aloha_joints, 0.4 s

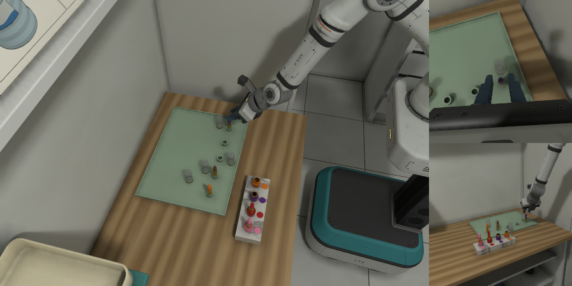R joints -18 47 109 -125 22 -31, 679 129 853, 63 -11 -77, -18 -98 0, 26. Torso joints 536. Camera 513 875 1713, 18 -57 -80, -96 -28 -1
[-0.313, 0.828, 1.902, -2.176, 0.377, -0.533, 0.23, 0.536]

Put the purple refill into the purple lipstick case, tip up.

[-0.306, 0.913, 1.850, -2.254, 0.396, -0.457, 0.23, 0.536]
